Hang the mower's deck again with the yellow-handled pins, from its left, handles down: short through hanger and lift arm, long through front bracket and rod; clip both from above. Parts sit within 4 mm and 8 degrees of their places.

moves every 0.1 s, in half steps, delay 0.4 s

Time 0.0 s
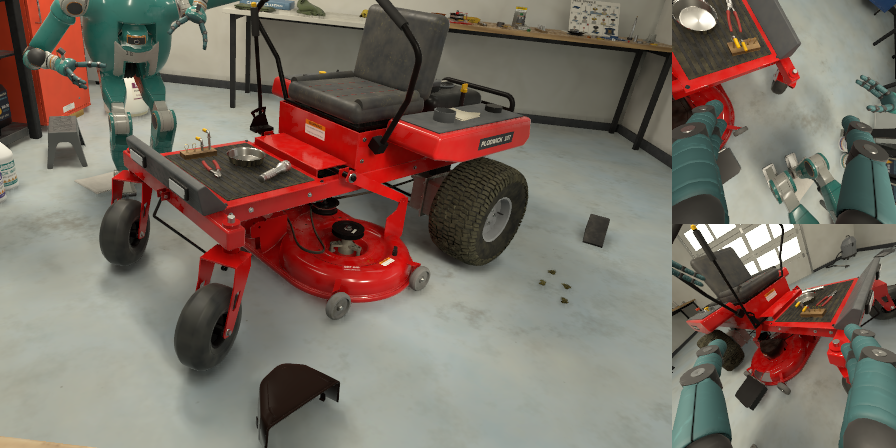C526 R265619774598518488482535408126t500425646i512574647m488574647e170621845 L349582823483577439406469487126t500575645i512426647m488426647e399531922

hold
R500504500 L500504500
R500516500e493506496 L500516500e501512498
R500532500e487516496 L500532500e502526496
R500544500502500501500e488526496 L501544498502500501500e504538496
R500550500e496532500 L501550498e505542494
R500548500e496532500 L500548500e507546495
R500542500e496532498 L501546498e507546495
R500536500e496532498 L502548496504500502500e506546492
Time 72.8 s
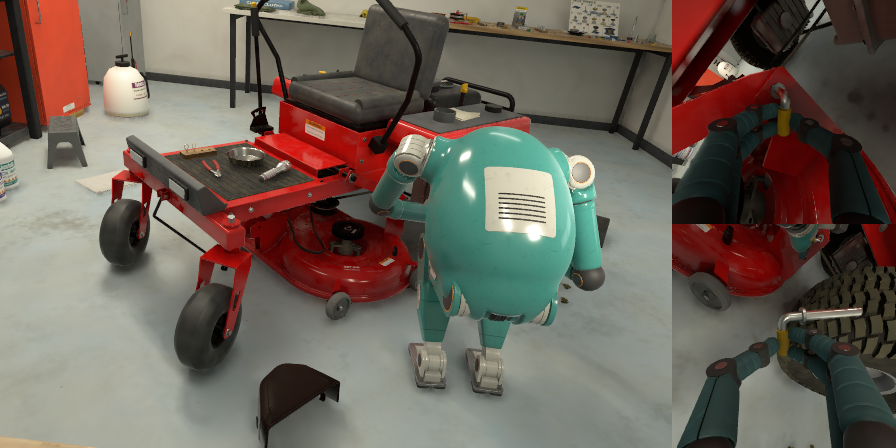C526 R666719694456557569524433570007t500487645i512512646m488510646e718693584 L599727754462532587572569507008t500513645i512488646m488488646e561684668

hold
hold
hold
L500500500
hold
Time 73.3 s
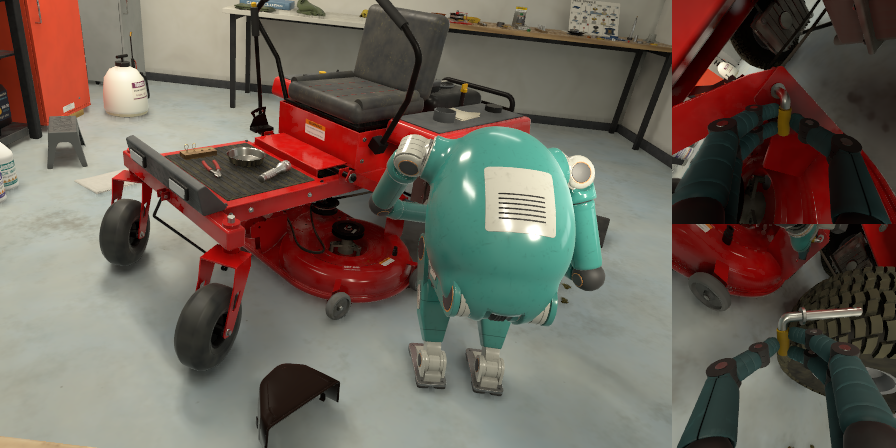C526 R666719694456557569524433570007t500487645i512512646m488510646e718693584 L599727754462532587572569507008t500513645i512488646m488488646e561684668

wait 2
Lt500483492i500514494m500514494
Lt500495498i500504498m500504498
Lt500501500i500499500m500499500
Lt500502500i500498500m500498500
Lt500503500i500497500m500497500
Lt500504500i500495500m500495500
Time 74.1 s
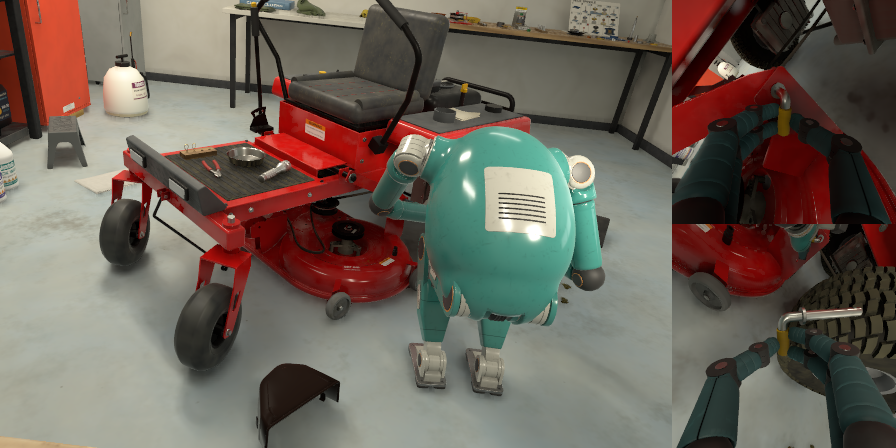C526 R666719694456557569524433570007t500487645i512512646m488510646e718693584 L599727754462532587572569507008t500513645i512488646m488488646e561684668

Lt500509500i500492500m500492500
Lt500507500
Li500495500m500495500
Li500497501
L500502500
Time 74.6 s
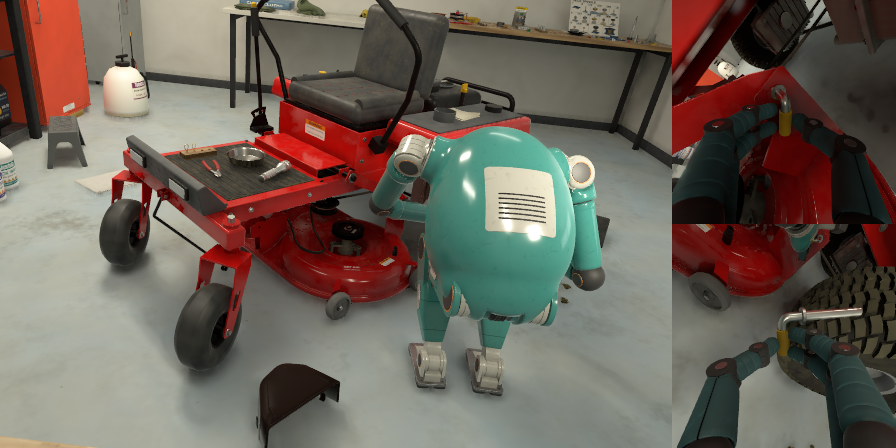C526 R666719694456557569524433570007t500487645i512512646m488510646e718693584 L599727754462532587572569507017t500518645i512484646m488484646e561684668

L503506499
L507514499
L514520496
L518524492
L518524492
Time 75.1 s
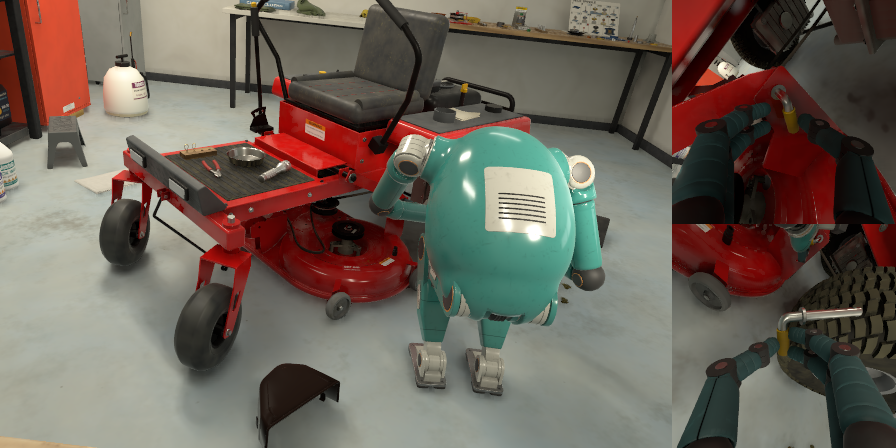C526 R666719694456557569524433570007t500487645i512512646m488510646e718693584 L599727754462531587572569507030t500524645i512477647m488478646e561684668

L517520493
L511510497
hold
L498500499
L497498496
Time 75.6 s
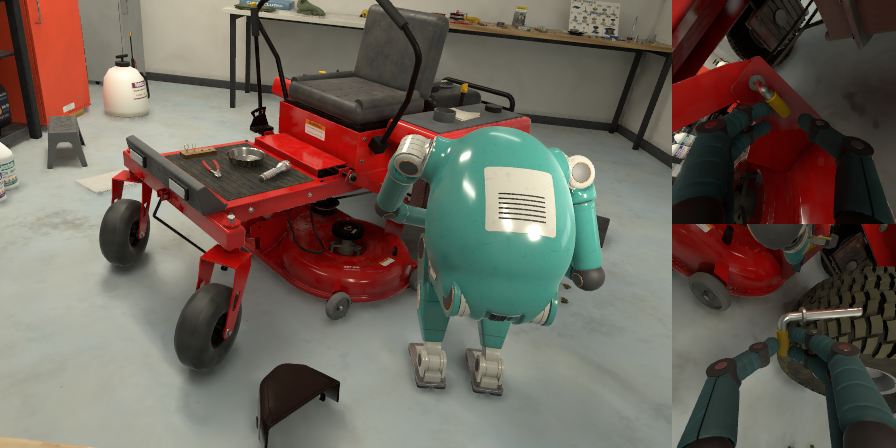C526 R666719694456557569524433570007t500487645i512512646m488510646e718693584 L603733753462531587572569507030t500524645i512477647m488477646e566686667

L506492489
L518486487
L525486491
L526484498
L517488507
